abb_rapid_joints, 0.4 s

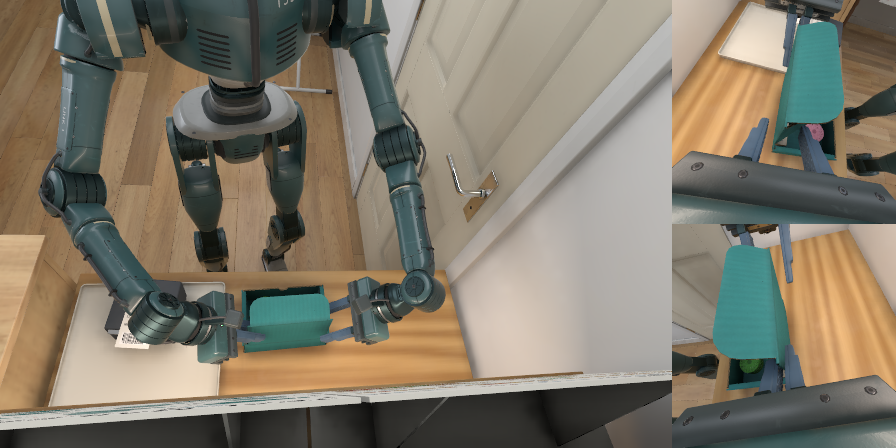R joints 36 25 -33 76 76 -74 -61, 538 -101 122, 12 70 -71, 99 -17 0, 5. L joints 56 6 -38 40 78 -86 -90, 565 29 129, -18 -68 -71, -97 26 0, 42. Torso joints 494. Base. Camera 763 -159 875, -46 32 -83, 36 92 16
T_ROB_R: MoveAbsJ [35.9,24.6,-32.6,76.3,75.8,-73.8,-61.0], vmax, fine, tool0;
T_ROB_R: g_MoveTo 5.3;
T_ROB_L: MoveAbsJ [55.5,6.2,-37.6,39.7,78.0,-86.5,-89.7], vmax, fine, tool0;
T_ROB_L: g_MoveTo 42.4;
Set_torso [493.7];
Set_base [0.0,0.0,0.0];

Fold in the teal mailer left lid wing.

T_ROB_R: MoveAbsJ [35.9,24.6,-32.6,76.2,75.9,-73.9,-61.3], vmax, fine, tool0;
T_ROB_R: g_MoveTo 0.0;
T_ROB_L: MoveAbsJ [54.4,8.6,-36.7,42.0,78.2,-86.7,-88.8], vmax, fine, tool0;
T_ROB_L: g_MoveTo 60.4;
Set_base [0.1,-0.1,0.0];
